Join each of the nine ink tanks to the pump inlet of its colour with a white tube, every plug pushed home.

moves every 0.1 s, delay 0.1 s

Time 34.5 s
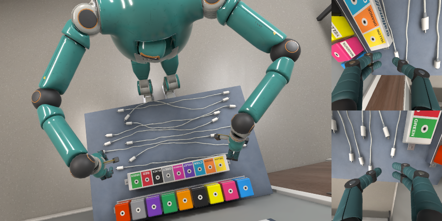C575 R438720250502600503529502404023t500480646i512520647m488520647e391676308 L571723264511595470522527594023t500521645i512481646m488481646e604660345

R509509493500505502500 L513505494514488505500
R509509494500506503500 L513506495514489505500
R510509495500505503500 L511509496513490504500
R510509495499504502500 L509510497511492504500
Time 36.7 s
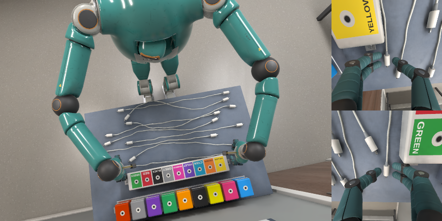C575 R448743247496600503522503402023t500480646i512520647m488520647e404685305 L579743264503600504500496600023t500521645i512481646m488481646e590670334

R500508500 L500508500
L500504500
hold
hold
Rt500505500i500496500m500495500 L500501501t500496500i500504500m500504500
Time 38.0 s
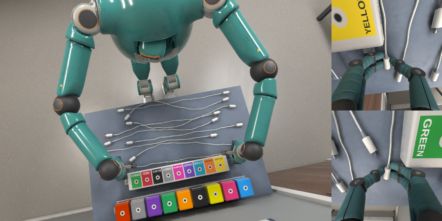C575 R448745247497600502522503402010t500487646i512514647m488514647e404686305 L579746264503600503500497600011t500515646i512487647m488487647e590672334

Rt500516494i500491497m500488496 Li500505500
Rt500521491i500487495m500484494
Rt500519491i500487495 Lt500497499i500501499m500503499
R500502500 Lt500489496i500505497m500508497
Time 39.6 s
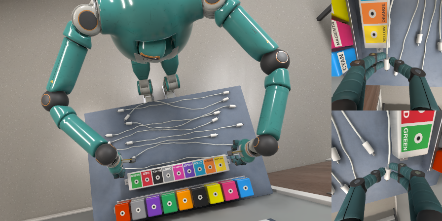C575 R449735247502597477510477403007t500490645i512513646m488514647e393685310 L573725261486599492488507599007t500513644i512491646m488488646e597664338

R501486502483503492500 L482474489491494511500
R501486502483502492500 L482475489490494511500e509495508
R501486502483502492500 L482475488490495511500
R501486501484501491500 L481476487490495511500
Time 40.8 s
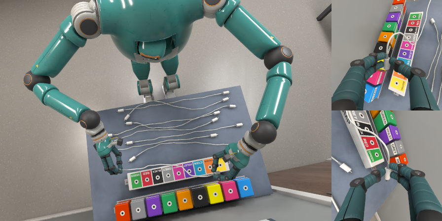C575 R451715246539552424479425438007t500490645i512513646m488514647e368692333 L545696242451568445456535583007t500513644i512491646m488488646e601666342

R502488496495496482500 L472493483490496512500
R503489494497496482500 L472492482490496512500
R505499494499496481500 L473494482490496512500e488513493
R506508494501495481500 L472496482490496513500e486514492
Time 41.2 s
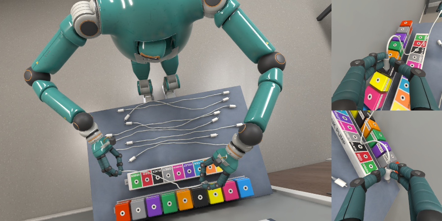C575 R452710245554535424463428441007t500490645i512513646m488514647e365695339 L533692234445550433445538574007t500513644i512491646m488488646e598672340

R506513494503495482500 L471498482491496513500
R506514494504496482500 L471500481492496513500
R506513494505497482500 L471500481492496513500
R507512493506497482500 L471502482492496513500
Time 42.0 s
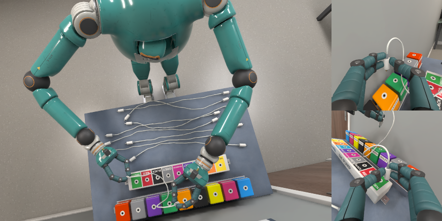C575 R459720239574510433440466428007t500490645i512513646m488514647e368691333 L509693218443511419423526558007t500513644i512491646m488488646e578688332

R509508492507498486500 L486528491500493512500
R511508492506498488500 L493531495501494510500
R509507492505499491500 L498530498501495507500e491508501
R508506494504500494500 L501522498500496505500e495502499
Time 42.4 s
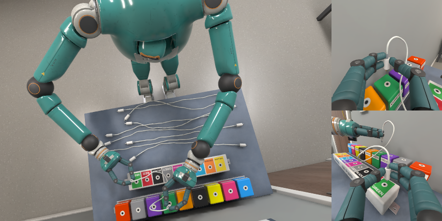C575 R463724236577502436437486424007t500490645i512513646m488514647e373690326 L504705214449502414415513550007t500513644i512491646m488488646e566697331

R505505496502500497500 L500519500e497501499
R504503497 L500510500e499497498
L501505500e500497499
Le500499499
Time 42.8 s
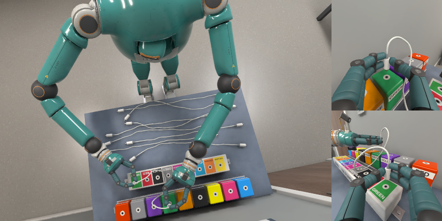C575 R465725234577500436437490423007t500490645i512513646m488514647e377692324 L504711214451501413413510548007t500513644i512491646m488488646e565697331

R500500500
hold
hold
R500502501 L500502500500500501500
R500504501499500500500 L501504500501500502500
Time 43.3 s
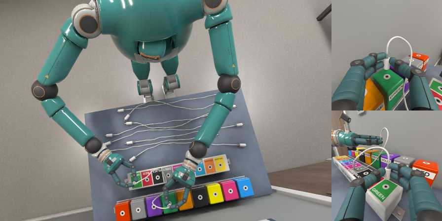C575 R465725234577501436437490423007t500490645i512513646m488514647e377692324 L504711214451501413413510548007t500513644i512491646m488488646e565696331

R500507501499500501500 L501506500502500502500
R501508501499500502500 L501507500502500502500
R500507501499500502500 L501507501501500502500
R500505500499500501500 L501505500501500502500
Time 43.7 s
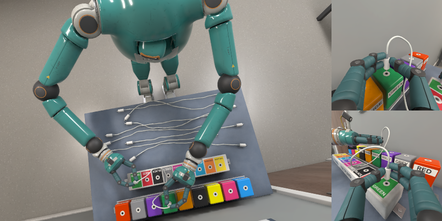C575 R465728235577501436437488423007t500490645i512513646m488514647e378694324 L504714214451501413413506549007t500513644i512491646m488488646e565696330

R500504500 L500505500
R500504500 L500504500
R500505500 L500505500
R500506500 L500506500
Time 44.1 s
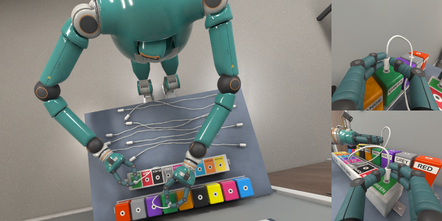C575 R465730235577501436437487423007t500490645i512513646m488514647e378694324 L504716214451501413413504549007t500513644i512491646m488488646e564695330

R500508500 L500508500
R499510500501500501500 L500510500501500499500
hold
hold
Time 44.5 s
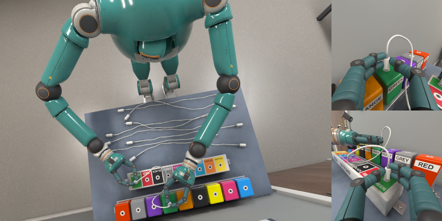C575 R465731235577500437437487423007t500490645i512513646m488514647e379695324 L504717215451500413413505549007t500513644i512491646m488488646e563695330

hold
R499508499t500521489i500484493m500481492 L500509499502500500500t500480490i500515493m500517492
R499510499t500522488i500483493m500480492 L500510499t500479489i500516493
R499511500502500502500m500480491 L500512500502500499500m500518492
R499513500 L501513500
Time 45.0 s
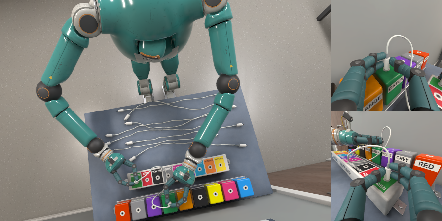C575 R465732235577500437437487423006t500490645i512513646m488514647e380696323 L504717215451500413413504549006t500513644i512491646m488488646e563695329

R499511499t500522488 L501512500502500499500
R498513500502500502500 L501514500503500498500
R498513500
L501513500
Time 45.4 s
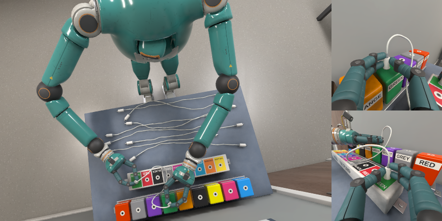C575 R465733235578501437438486423006t500490645i512513646m488514647e380696323 L504718215451501413413504549006t500512644i512491646m488488646e562695329

R499507500502501501500 L500508499501500500500
R499502499501501500500 L500502499
R499501499 L500501499501500500500
R499501499
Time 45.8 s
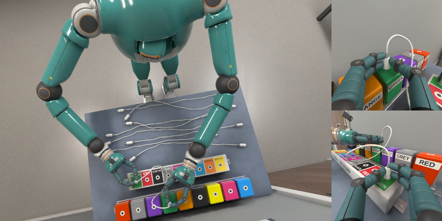C575 R465733235577501436437487423006t500491645i512513646m488514647e380696324 L504718214451501413413504549006t500512644i512491646m488488646e563695329

hold
R499501499500500500500
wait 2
L500501500500500500500m500517492
R500500499t500514492i500489495m500486494 L500500500t500486493i500510495m500512494
Rt500500498i500499499m500497498 Lt500498498i500498499m500501498
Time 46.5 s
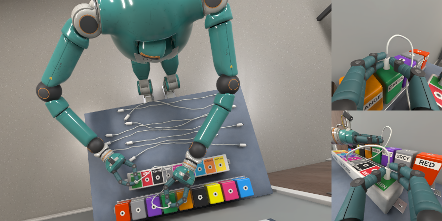C575 R465733235577501436437487423006t500490645i512513646m488514647e379696324 L504718214451501413413504549006t500512644i512491646m488488646e563695330

R499500500t500490500i500506500m500505499 Lt500507501i500490501m500493500
R498499501t500489501i500508501m500507500 L502500503t500509501i500489501m500492500
R496499503t500490501m500507500 L504500507t500509502m500493501
R494500506t500496501m500504501 L506499514t500504501m500497501
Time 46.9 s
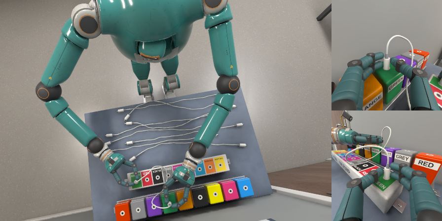C575 R465732235577501436437487423017t500483645i512517646m488517646e379695324 L505718215451501413413504549017t500518645i512484646m488483646e564696330

R491499509i500501500m500501500 L509495518500501500500i500499500
R489497510500500502500t500501500 L511489522500502499500t500499500
R488494511500500505500 L512483523499504498500
R488492511500499509500 L516481523499507495500
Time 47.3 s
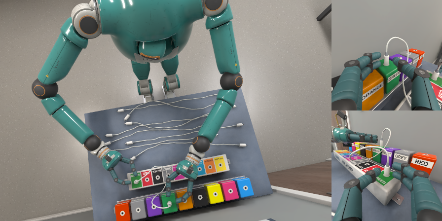C575 R461731238577502436437486424025t500478646i512520647m488520646e375694327 L508715222450502413413505550025t500522646i512480647m488480647e570706339

R488489510500499512500 L518479521499508492500e534492511
R489488510501499515500 L521484521502509489500e531491511
R490488510501499518500 L523489520504509487500
R491485509500499519500 L526488518505508486500
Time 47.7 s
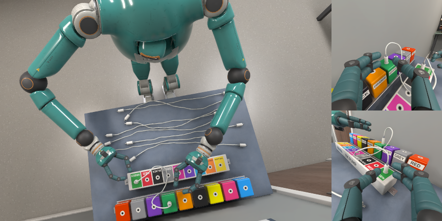C575 R456727242576515437441476423024t500479646i512520647m488520646e367686330 L516708231442508419420513559024t500521646i512480647m488480647e581707345

R493486510501498519500 L527492518506506485500
R495484509502498518500 L528493517507505485500
R496482508501498518500 L528494516508505485500
R498482508502497519500 L528495515509505485500
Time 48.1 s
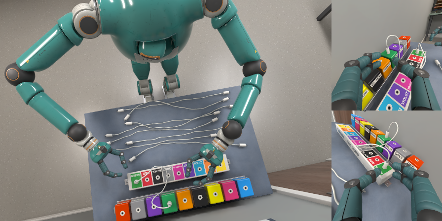C575 R452721246570536439451461422024t500479646i512520647m488520646e362674332 L527704239438528426430524568024t500521646i512480647m488480647e595696348

R500482507502497519500 L529497514509505485500
R503482506503497518500 L529497514509505486500
R505483506504496518500 L529499515509504486500
R505481506504495518500 L528500515509505486500
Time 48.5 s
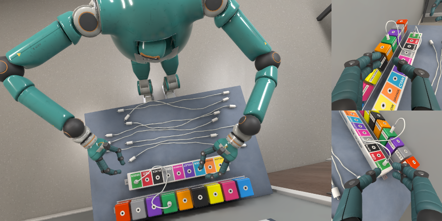C575 R452714249560556443467452419024t500479646i512520647m488520646e362660330 L540703246442550436441529576024t500521646i512480647m488480647e603685350

R507483507505495517500e511482488 L528502514509505485500e509475501
R510488508505494517500 L528504514510505486500
R511494509506493517500 L529504514510505486500
R510504509507493516500 L528507514510506486500
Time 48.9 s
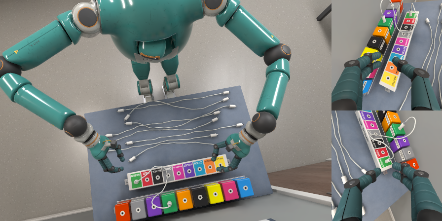C575 R454707252548573451486451414024t500479646i512520647m488520646e367652325 L552704252450569448453529583024t500521646i512480647m488480647e607675351

R509511507507492515500 L527507513509507486500
R507516505507491515500 L527509513509507486500
R507516504507490514500 L527510513509507487500
R506517503507490514500 L526512513509508487500
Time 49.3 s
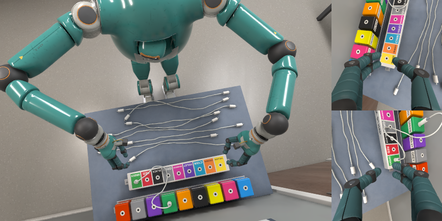C575 R458710256534587464507459409024t500479646i512520647m488520646e374652317 L564707259462585463467525591024t500521646i512480647m488480647e608669350

R505517503507489513500 L526512513509508487500
R504518503507488512500 L526514513509509487500
R504518502507487512500 L525515513508509487500
R504519501507487511500 L523517512508510488500
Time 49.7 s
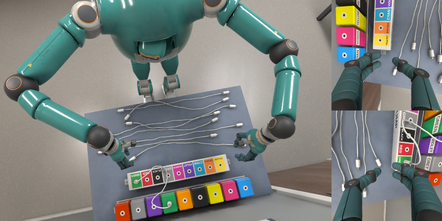C575 R460718257521595478530472409024t500479646i512520647m488520646e383654310 L576713265475595479483517597024t500521646i512480647m488480647e607666349

R503519500507487511500e524503487 L523518511508510488500
R502519500507487511500 L521520510507511488500
R502518500507487510500 L519523509507511489500
R502520500506488509500 L514529507507510490500
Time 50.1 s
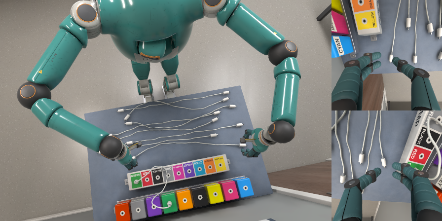C575 R461726258508599491550488415024t500479646i512520647m488520646e394656304 L586720271490599493500507600024t500521646i512480647m488480647e606666348

R501519499505490508500 L508530504505509491500
R500517499504493506500 L503527502504506494500
R500514499503495503500 L500522500503504496500e494505494
R500510499 L500516500
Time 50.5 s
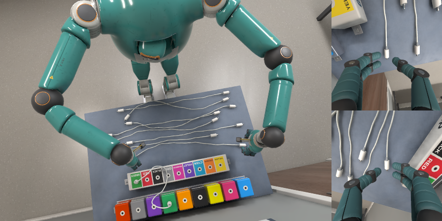C575 R461734258497600500563502423024t500479646i512520647m488520646e402660301 L590732273502600502513498599024t500521646i512480647m488480647e603670345

R500507500500499501500 L500511500
L500505500
hold
hold
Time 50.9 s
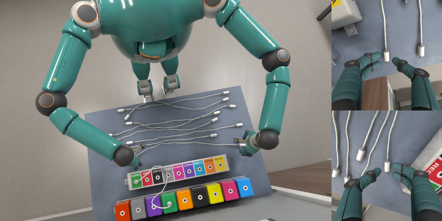C575 R461737258495600501565504424024t500479646i512520647m488520646e404662300 L590737273504600503515496599024t500521646i512480647m488480647e602671344

R500503500 L500503500
R501506500 L500506500
R501510501500499500500 L500509500
R501512501 L500512500
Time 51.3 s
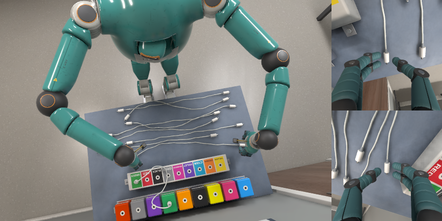C575 R461739258495600500565503424024t500479646i512520647m488520646e404663300 L590739273504600503515496599024t500521646i512480647m488480647e602672344

R501514500 L500514500500499500500
R501513500 L500514500
R500510500 L500510500
R500507500 L500507500
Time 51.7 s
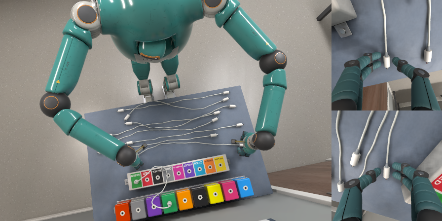C575 R461744258495600501566504425024t500479646i512520647m488520646e405666300 L590745273503600504514496599024t500521646i512480647m488480647e601674344

hold
hold
Rt500504500i500496500m500496500 Lt500495500i500503501m500505500
R499502501t500505500 L499502501i500504501
Rt500505500m500496500 L499503502t500495500i500504500m500505500
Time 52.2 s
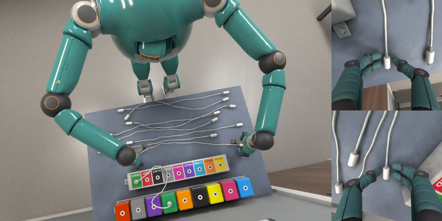C575 R462745258496600500566503425022t500480645i512519646m488520646e405667300 L590745273503600503514497599022t500520646i512481646m488481647e601675344

R499503501t500505500i500496500m500496500 Lt500495500i500505500m500506500
Rt500505500i500496500m500496500 Lt500495500i500505500m500505500
Rt500505500m500496500 Lt500495500m500506500
Rt500503500i500496501m500499500 Lt500500499i500505500m500501499
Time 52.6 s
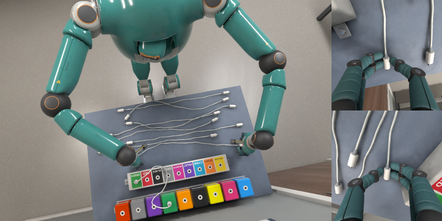C575 R462745258496600500566503425012t500486646i512515646m488515646e405667300 L590745273503600503514497599011t500514646i512485647m488486647e601675344

Rt500500499i500496501m500501500 Li500505500
Rt500504498i500498499m500497499 Lt500495498i500502499m500504498
Rt500511495i500495497m500491497 Lt500487495i500506498m500509497
Rt500518492i500490495m500486494 Lt500481492i500510496m500514495
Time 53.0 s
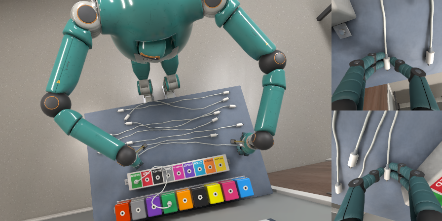C575 R462745258496600500566503425010t500487645i512513647m488515647e405667300 L590745273503600503514497599010t500515645i512488646m488487647e601675344

Rt500518491i500488495m500485494 L501503501t500480491i500513495m500516494
Rt500517492m500486495
hold
R499501501 L501502501
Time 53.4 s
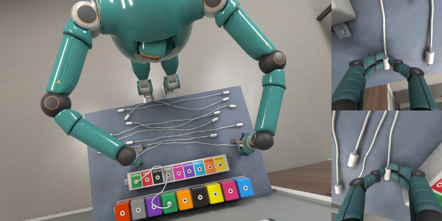C575 R462745258496600500566503425007t500489645i512513645m488514646e405667300 L590745273503600503514497599007t500511645i512488646m488487647e601675344

R499498501 L500499501
R500493501500500500500e499492500 L500495501500500500500
R501486500499499498500 L499490500499500502500
R502480501498499496500 L499486500497499503500
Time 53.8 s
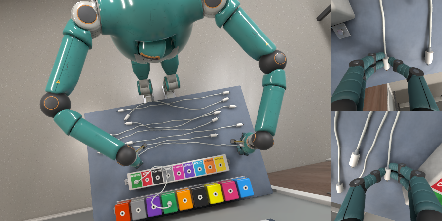C575 R461744258496600500566503425007t500490644i512513646m488514647e405666300 L590745273503600503514496599006t500511645i512488646m488487647e601675344

R502477501496499492500 L499485501496498505500
R503473500495499489500 L499483501495497508500
R504473498494499486500 L498482501493496511500
R506474496493499483500 L498482500492496512500
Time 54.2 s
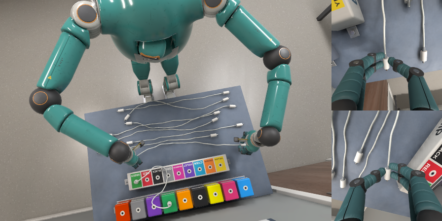C575 R463734258506600495567492426007t500490644i512513646m488514647e397661303 L589738273496600497512503599006t500511645i512488646m488487647e605673348

R508475494493499482500 L497482500492495512500
R509476493494499482500 L496482500492495513500
R510476492495500482500 L496483499492495513500
R510477491495501482500 L495483499492495513500
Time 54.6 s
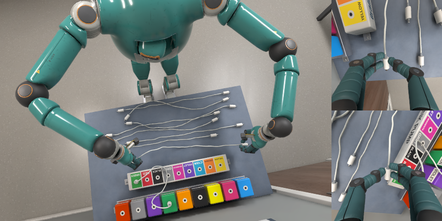C575 R467723256531594486563468429007t500490644i512513646m488514647e387660308 L587730273479597484503517599006t500511645i512488646m488487647e611672356

R511478490496501481500e486502509 L493484499492494512500
R511478490497501481500 L493484499492494512500
R511479489498502481500 L492485498493494513500e508499515
R512479489499503481500 L492485498493494513500
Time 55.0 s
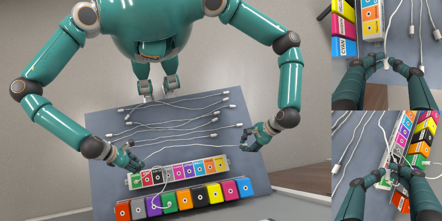C575 R472713252555581480550449430007t500490644i512513646m488514647e381661311 L584723272465589470491528595006t500511645i512488646m488487647e615672363

R512481488500504481500 L492485498492494512500
R514482488500504481500 L491486498492494512500
R515482487501505481500 L490486497492494512500
R516484487502506482500 L488488496492494512500
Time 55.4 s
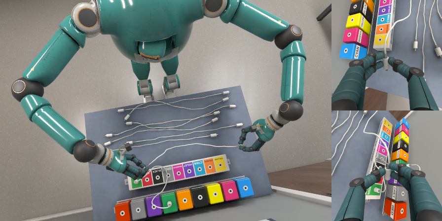C575 R478704247574562476530437429007t500490644i512513646m488514647e380666313 L580716271453577457476536590006t500511645i512488646m488487647e618672369

R517486486502506482500 L486490496492493513500
R518487486503506482500 L485492496493493513500
R519488485504507483500 L484495495493493512500
R520489485504508483500 L483498495492493512500
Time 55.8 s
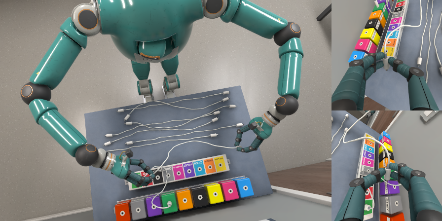C575 R486697241586542471506435424007t500490644i512513646m488514647e383674312 L575711269445562444461540583006t500511645i512488646m488487647e620676375

R521492485504508483500e515518496 L483502495492493512500
R521493485504509483500 L483505495493493512500
R522495484505510484500 L483507495493492512500
R522497484506510485500 L484509495494492512500
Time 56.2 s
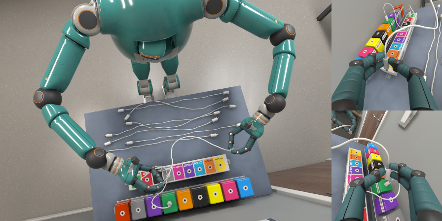C575 R495692234590522463481441421007t500490644i512513646m488514647e390681310 L567711266442545432445541573006t500511645i512488646m488487647e619683378

R522497484506510485500 L484510495495492512500
R523499484506511485500 L485511495495492512500
R523501484506511486500 L485512494495491512500
R523502484507512487500 L486513493496491512500
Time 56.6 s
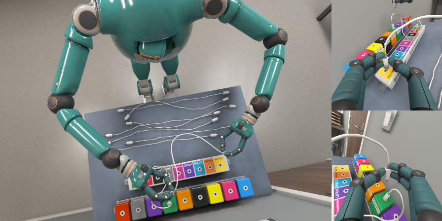C575 R504691227587506450458456421007t500490644i512513646m488514647e399688308 L561714263445529422430536562006t500511645i512488646m488487647e616692379

R522506485508513488500 L486511491496491512500
R521510486508514489500 L488511490497491513500e495499486
R517517488508515491500 L489511489497491513500e495496482
R513523491508515492500 L491512488497491512500e491506484
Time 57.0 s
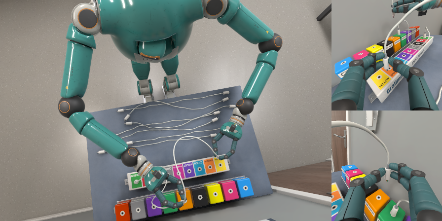C575 R514693220576498436437474427007t500490644i512513646m488514647e410687304 L555719260452514413417525550006t500511645i512488646m488487647e613695376

R507528495507514494500 L492512487497492510500e486516488
R504528498506513496500 L493510486497493508500e483521490
R501524500504510498500 L494507487498495506500e484518492
R501522501503506499500 L495508489499497505500e487514493
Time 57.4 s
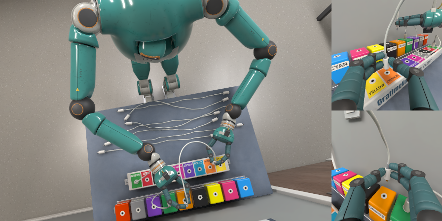C575 R518703217561498421422488439007t500490644i512513646m488514647e419689303 L551723254461503408409514539006t500511645i512488646m488487647e608701370

R500515500 L497505491
R500510500501501500500 L498504495
R500505500 L499502498
hold
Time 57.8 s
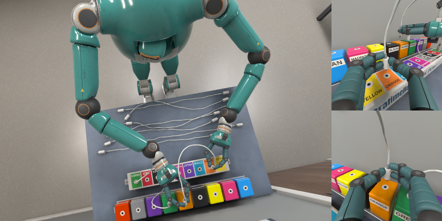C575 R518710218557500418418490443007t500490644i512513646m488514647e422693305 L550726250464500407407510536006t500511645i512488646m488487647e604705368

hold
hold
hold
hold
